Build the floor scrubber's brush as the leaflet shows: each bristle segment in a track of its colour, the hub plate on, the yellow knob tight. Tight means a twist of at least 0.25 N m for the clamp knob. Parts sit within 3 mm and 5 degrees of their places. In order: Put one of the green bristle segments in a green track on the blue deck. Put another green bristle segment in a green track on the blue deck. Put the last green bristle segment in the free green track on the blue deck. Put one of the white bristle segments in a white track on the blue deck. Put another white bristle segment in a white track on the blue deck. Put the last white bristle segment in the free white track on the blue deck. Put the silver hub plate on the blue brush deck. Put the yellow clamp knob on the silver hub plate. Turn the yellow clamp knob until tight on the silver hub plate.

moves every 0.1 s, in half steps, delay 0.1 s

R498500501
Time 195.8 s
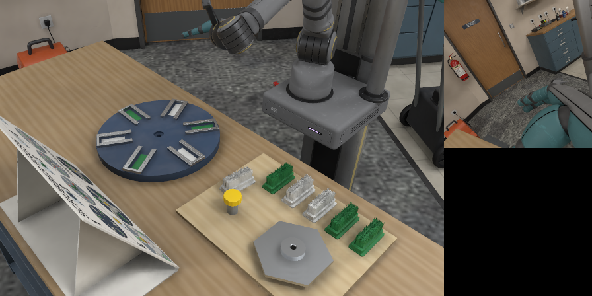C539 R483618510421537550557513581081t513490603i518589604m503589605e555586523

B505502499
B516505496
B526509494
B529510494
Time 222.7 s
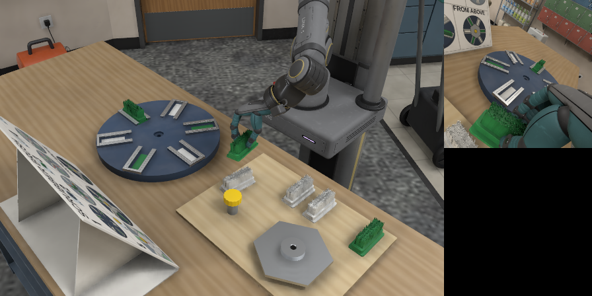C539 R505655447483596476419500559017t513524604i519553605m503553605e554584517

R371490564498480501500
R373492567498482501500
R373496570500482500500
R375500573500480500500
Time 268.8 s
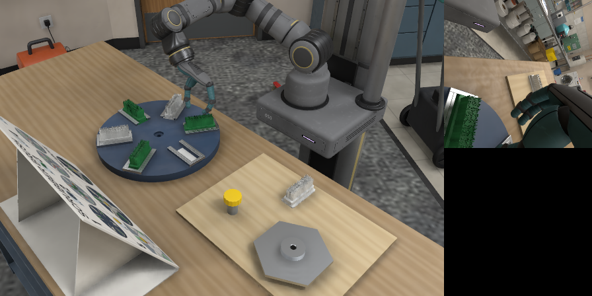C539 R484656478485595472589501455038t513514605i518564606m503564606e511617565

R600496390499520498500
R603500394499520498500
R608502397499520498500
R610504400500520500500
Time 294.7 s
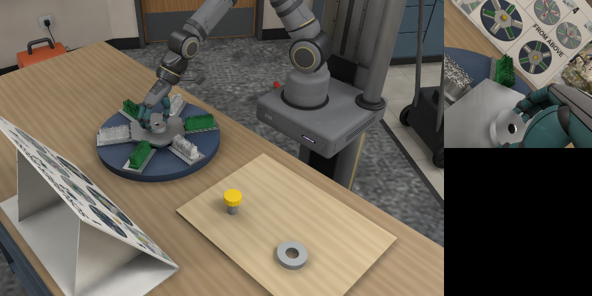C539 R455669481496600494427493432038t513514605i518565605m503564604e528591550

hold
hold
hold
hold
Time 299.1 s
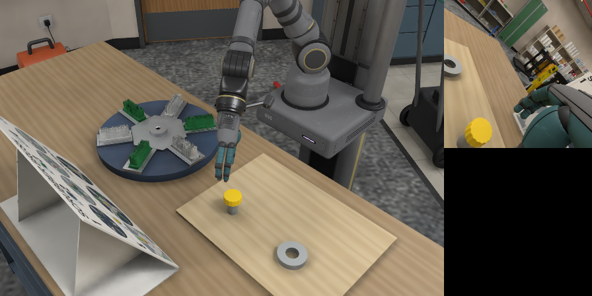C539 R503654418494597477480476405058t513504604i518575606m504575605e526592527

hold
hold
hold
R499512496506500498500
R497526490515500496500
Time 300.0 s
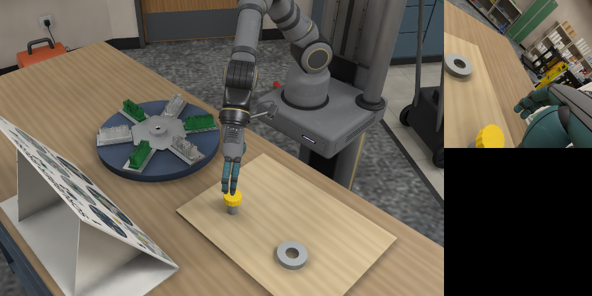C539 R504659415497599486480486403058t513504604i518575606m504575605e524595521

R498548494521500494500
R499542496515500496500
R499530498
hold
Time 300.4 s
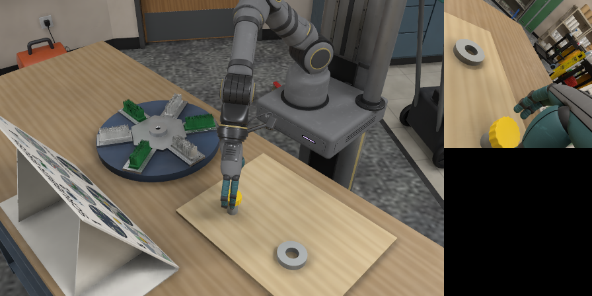C539 R504668414500600499480499402058t513504604i518575606m504575605e522600514

hold
hold
hold
Rt500506500i500496500m500495500
hold
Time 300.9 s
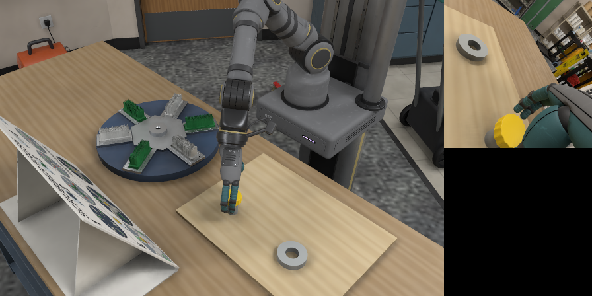C539 R504669414500600500480500402058t513504604i518574606m504575605e522600514

Rt500506500i500496500m500495500
Rt500505500i500496500m500495500
Rt500505500i500496500m500495500
Ri500496500m500495500
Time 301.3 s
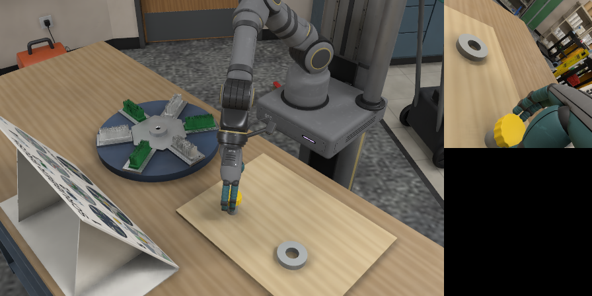C539 R504669414500600500480500402045t513511604i518569606m504568605e522600514

Rt500504500i500495500m500495500
Rt500504500i500495500m500495500
Ri500494500m500495500
Rt500499500i500497500m499500500
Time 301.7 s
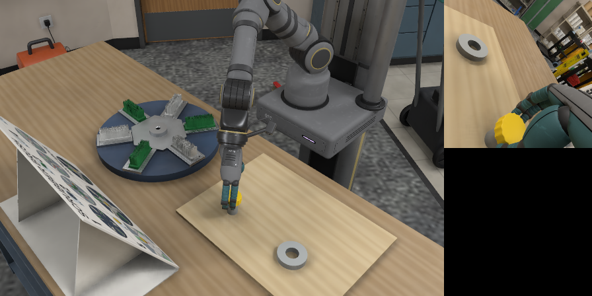C539 R504669414500600500480500402037t513514604i518564606m504563605e522600514

Rt501514498i500491498m500496499
Rt502530491i499482495m500491497
Rt504540484i499475491m501487495
Rt504538484
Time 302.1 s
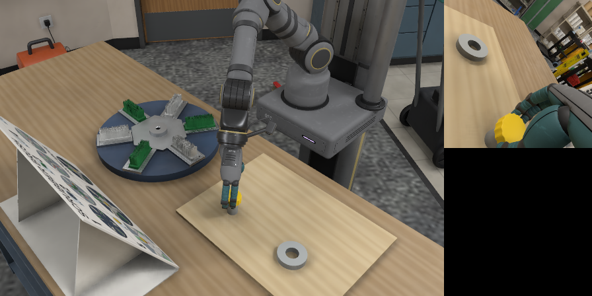C539 R504669414500600500480500402032t513517604i518562605m503561605e522600514

Rt504538484i499473490m501485495
Rm500485495
hold
R498482501
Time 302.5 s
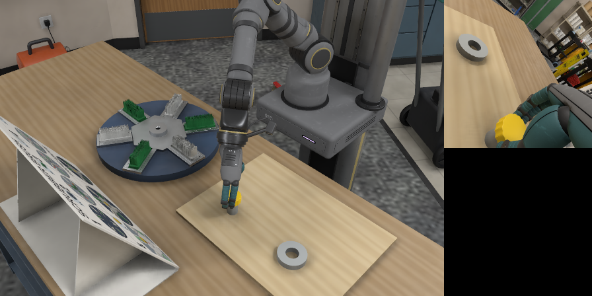C539 R504669414500600500480500402032t513517604i515561605m502561605e522600514

R498450501
R496414505496494501500
R493386510491482502500
R479394526481472502500
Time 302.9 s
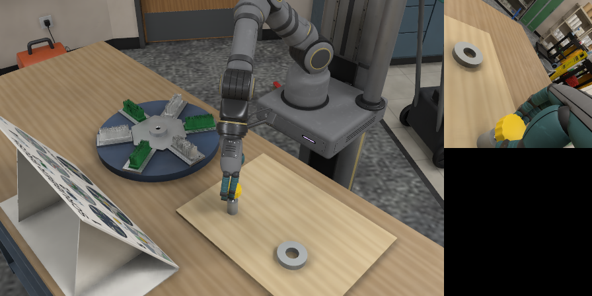C539 R504661414500600499481499402032t514517605i514561605m502560605e522599515

R459424545471468502500t501539483e456514585
R442460566466466501500e436536608
R429486578460466500500
R421494589462464499500
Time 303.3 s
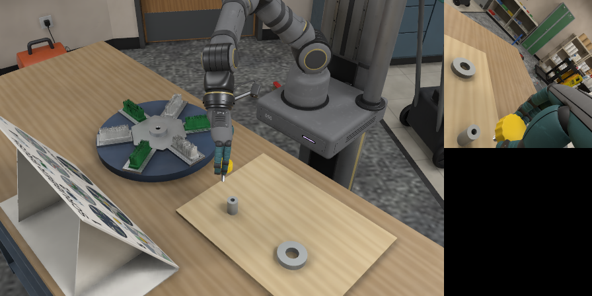C539 R498650420500599485498485401032t513517605i514561605m502560605e517599526

R412500600469460498500
R408502611480456497500
R404506619489454498500
R405510623496452498500
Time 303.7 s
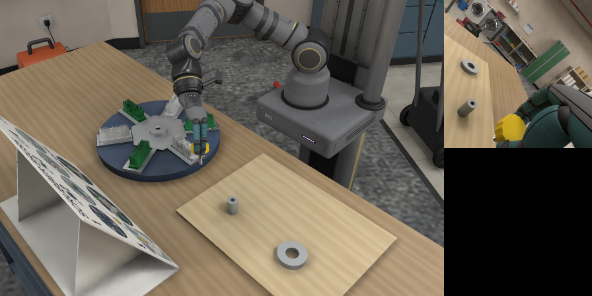C539 R483650438507595470522470407032t513517605i514561605m502560605e504617546

R407510627499450498500
R413512625506452501500
R421512621511452504500t501539483
R429510613520456510500
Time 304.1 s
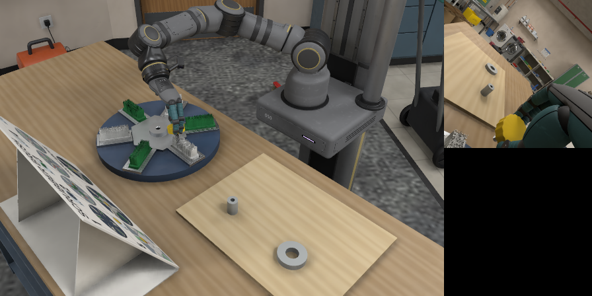C539 R470651455513595472542470415032t513517604i514561605m502560605e501625547

R439510603528460517500
R448508594533464521500
R452510593534464525500
R460520580528466521500
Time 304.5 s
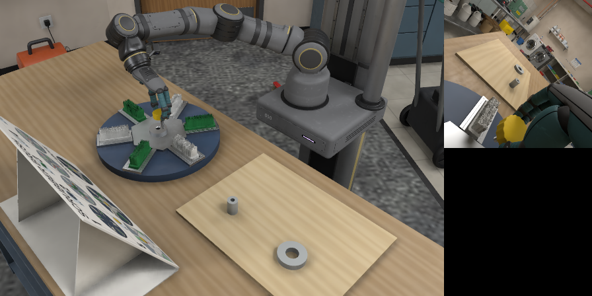C539 R459653473507599489564487424032t510517604i514561605m502561605e500625538

R473538558522470516500
R485546534514478509500
R494536515509486506500
hold
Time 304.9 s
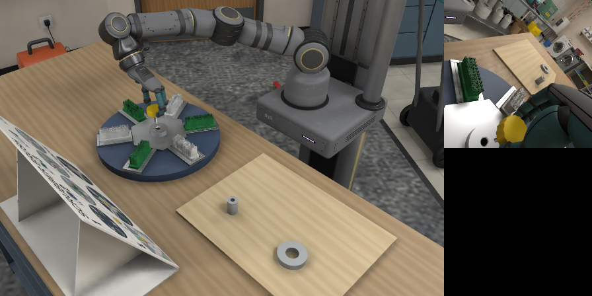C539 R455658481501600498574498432032t510517604i514561605m502561605e500626535

hold
hold
hold
R503506500500500497500
R507510500501500494500
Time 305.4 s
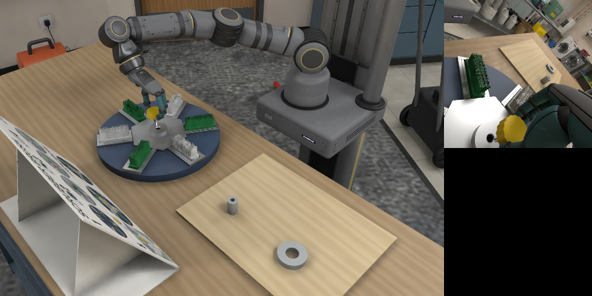C539 R455659481500600500575500434032t510517604i514561605m502561605e500626534

R507516500
R506520501e496516511
R503524500
R501528502
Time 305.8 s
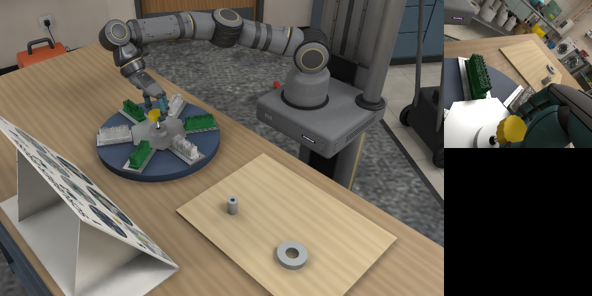C539 R456662481502600500575498434032t510517604i514561605m502561605e500628536

R500528500
R500528500
R500524500
R500520500
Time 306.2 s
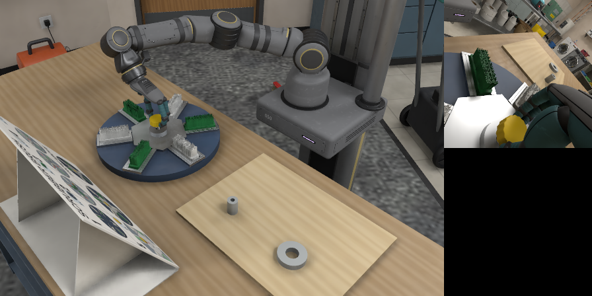C539 R456667481502600500575498434032t510517604i514561605m502561605e499630537

R500514500
R500510500t506538483
hold
hold
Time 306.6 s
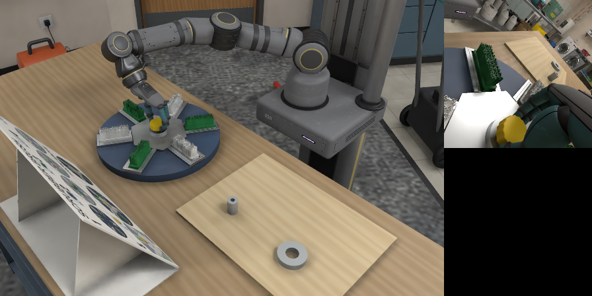C539 R456669481502600500575498434032t509516604i514561605m502561605e499631538

hold
R498502497500500503500
R496500495501508504500
R496500495501542504500
R495500496501584502500
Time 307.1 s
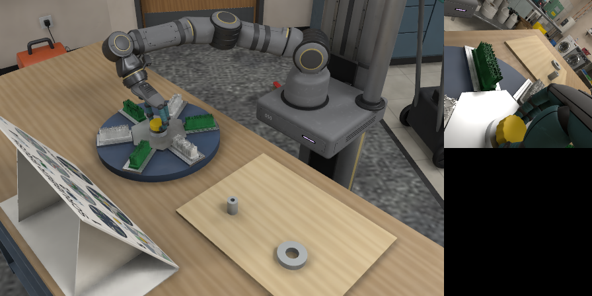C539 R456669481500600500572500430032t512516604i514561605m502560605e499630540

R496500498501618502500t504539483m501487496e538454631
R497500500498636501500
R497500500498642501500
R497500500497642500500
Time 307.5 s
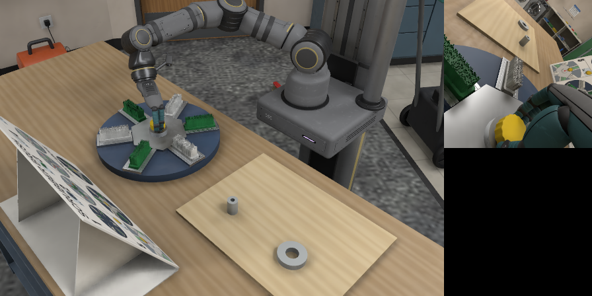C539 R456669481500600502523502403032t513516604i514561605m502560605e503624555

R498502501497642500500
R498502501498642501500
R500506503498642501500
R500506503500642500500t501539483e613368351
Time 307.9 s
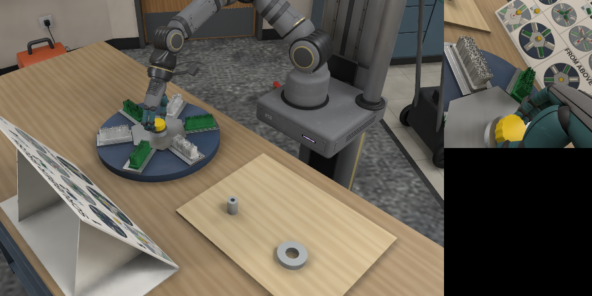C539 R456669480501600502449502414032t513516604i514561605m502560605e517605560

R499504506498642501500
R499500506500642503500
R498498507500644503500t507538484m502485495e532484396
R498500507501644504500
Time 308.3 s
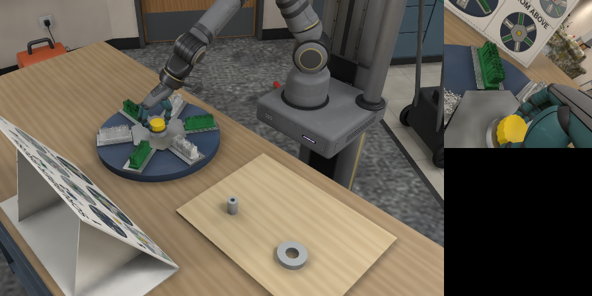C539 R456669480502600500402502482032t510518604i514562605m502562605e534587533

R498500507502644503500
R501500504504644505500
R501500504504644502500
R502500503504644502500
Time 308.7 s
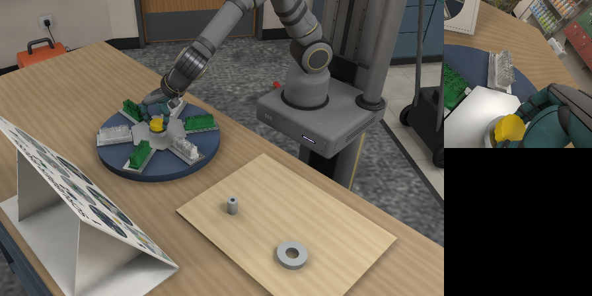C539 R455669480500600499418501557032t514517604i514561605m503560605e528592522

R502500503503642500500t502539483m501487495e431588424
R504500502503634500500
R504500502503598500500
Rt501538483
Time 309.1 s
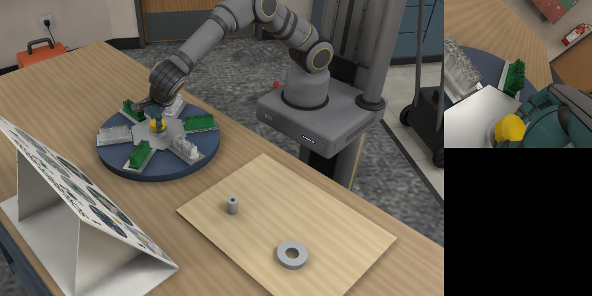C539 R455669481500600499470500595032t513517604i514561605m502560605e520602513

hold
hold
hold
hold
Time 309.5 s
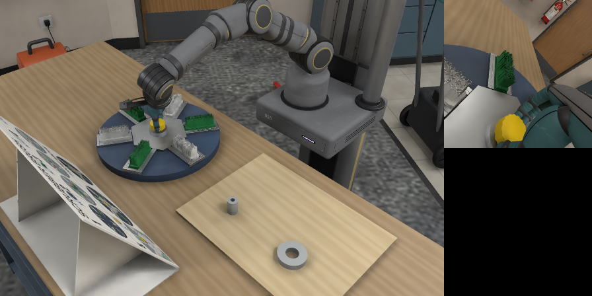C539 R455669481500600500486499599032t513517604i514561605m502560605e517608510

R501498502500500500500t500538484
hold
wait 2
R501498502500500500500
hold
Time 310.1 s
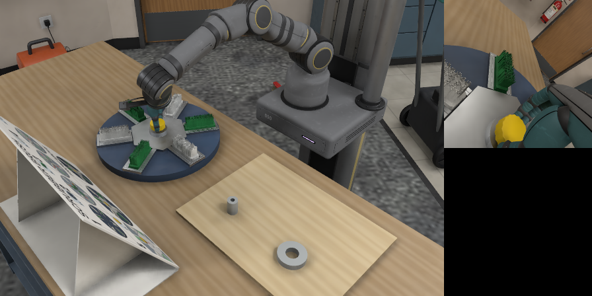C539 R455669481499600500487500599032t512517604i514561605m502561605e516608509

hold
hold
Rt500537485
R503500500t499519495i502487497m501494498
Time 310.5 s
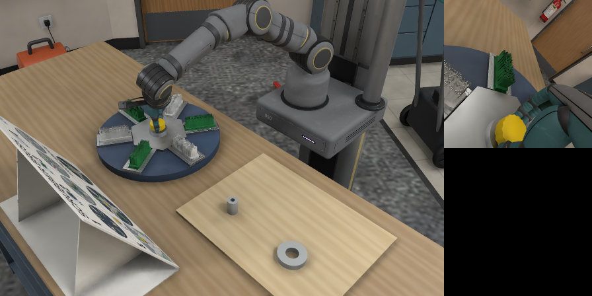C539 R455669481499600500488500599032t511517604i514561605m502561605e516609509

R506500501500496497500t501500500i500501500m500500501
Rt501499500m500501500
Rt500499500i499502500m500501500
Rt499499500i499501500m500502500
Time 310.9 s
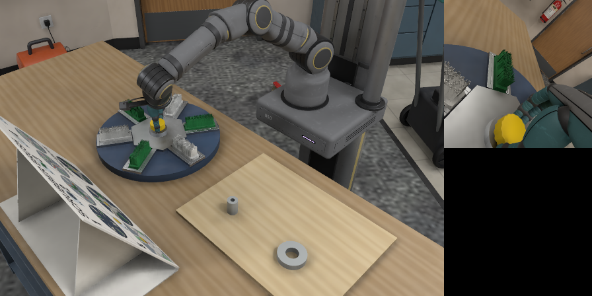C539 R456669481500600501487499599037t512514604i514564605m502562606e516608509

Rt499498500i499502500m500503500
R500500500t500491500i501509500m500509500
Rt500492500i503511500m501508500
Rt501496500i503506500m501505500
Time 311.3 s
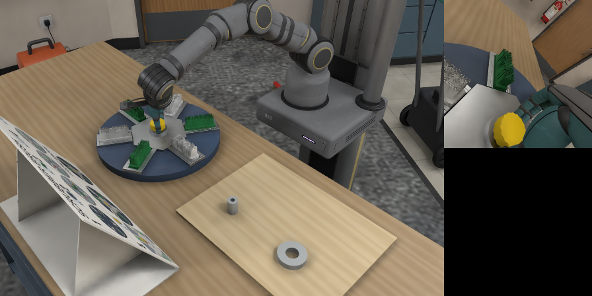C539 R456669481500600501486499599047t512509604i514570605m502568606e517608509

Ri502500500
R498500501500472500500t501501500i501497500
R498500501500432500500
R498498501498392501500t500501500
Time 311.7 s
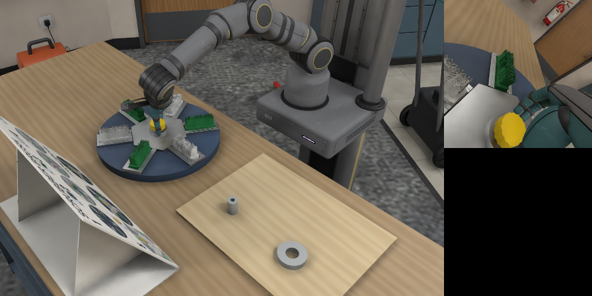C539 R456669481500600501480500598052t513507604i517572605m503571606e517608510

R501498502499370498500
R503498500499362498500e565418577
R503498500500360500500
R503498500500360500500
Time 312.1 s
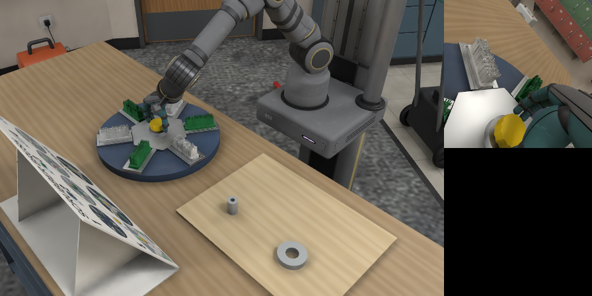C539 R455669481501600500423500563051t513508604i517571605m503571606e525595519

R503500500500360500500
R503500500499360498500
R501500502499362498500e508490581
R498500501497362500500
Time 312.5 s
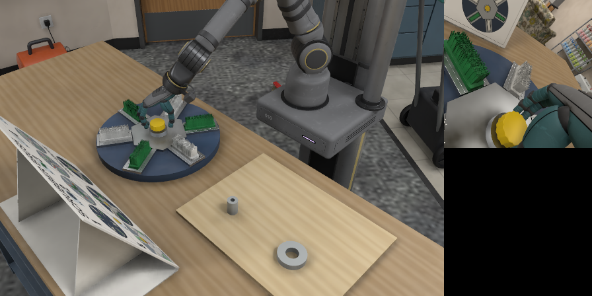C539 R456670481502600501400502492051t513508604i517571605m503571606e534587530

R496498501496362501500
R493494500494362502500
R492486499493360500500
R491484502493360500500e390656620
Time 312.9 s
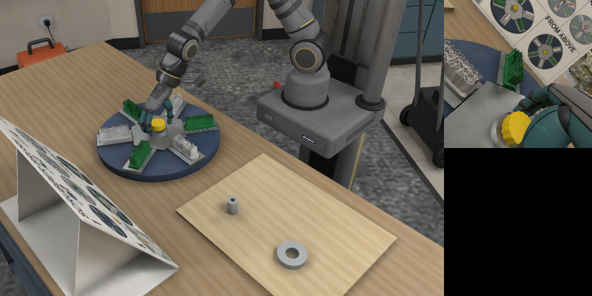C539 R457670480501600503440503420051t513508604i517571605m503571606e522597553

R492488503492360499500
R494494505493360498500
R496500505495358496500
R498502504498358497500
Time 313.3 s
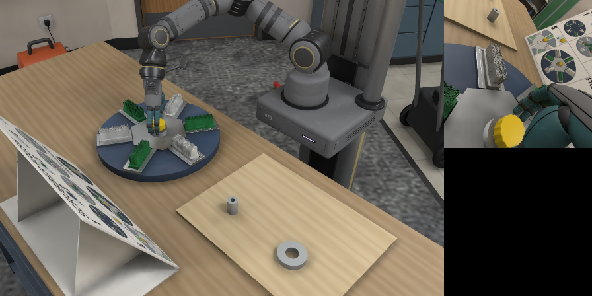C539 R456668481499600501502501400051t513508604i517571605m503571606e510615561

R500504503499358496500
R503504500499380496500
R504504499501422494500
hold
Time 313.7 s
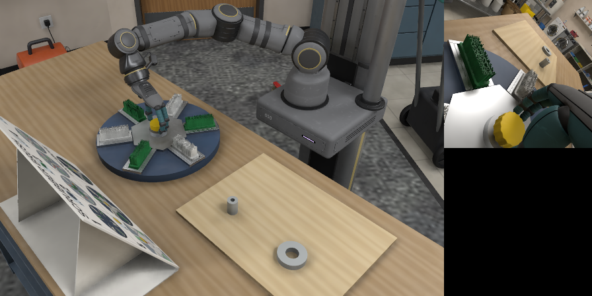C539 R455669481499600500568501427051t513508604i517571605m503571606e500628545

hold
hold
hold
hold
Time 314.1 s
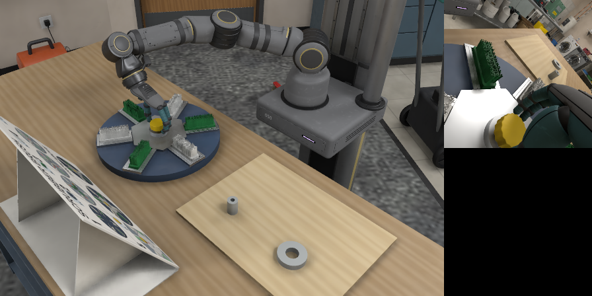C539 R456669481500600500575500434051t513508604i517571605m503571606e499630538

R500498500500500500500t500506500i500494500m500494499
Rt500511500i500489500m500488499
Rt500501500i500497500m500497500
Rt501511498i500494499m500497499
Rt502524494i500487497m500495498
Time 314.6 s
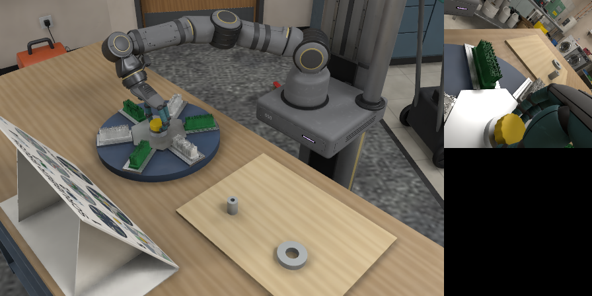C539 R456669481500600500575500434039t513513605i517564605m503564605e499629538

Rt504537486i500476493m501488496
R502500499t504537485i500476492m501488497
Rt504537485i499474492m501487497
R502500499500522500500t504537484i498474491
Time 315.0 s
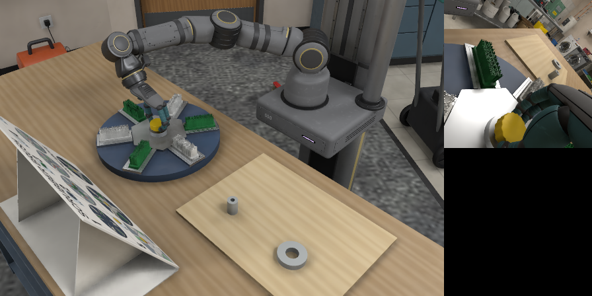C539 R455669481500600500575500434032t513517604i519562605m504562604e499630538

R502500499500562500500t505537485i498475492e515480584
R500502500500602500500t504535487i499478493m500490497
R500500500500628500500t503528491i500482496m500492498e548446634
R500500500500638500500t502521494i500487497m500495498
